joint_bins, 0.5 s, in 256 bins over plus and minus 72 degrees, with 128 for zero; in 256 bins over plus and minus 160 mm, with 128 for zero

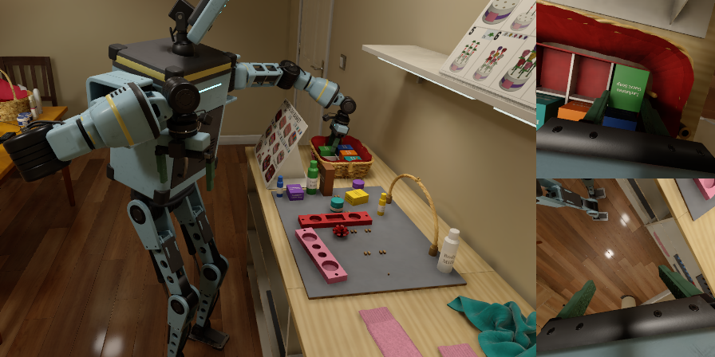R joints 97 82 -62 132 -75 107 -47, 297 -364 1140, 0 0 -100, 99 17 0, 110. L joints 97 70 -117 53 112 -78 10, 361 657 887, -22 -14 -97, -54 84 0, 54. Torso joints 499. Base. Camera 831 -1059 1576, -38 82 -44, 90 43 3

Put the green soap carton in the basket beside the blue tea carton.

128 128 128 128 128 128 128 255 123 125 129 124 130 131 125 118 128 128 128 128
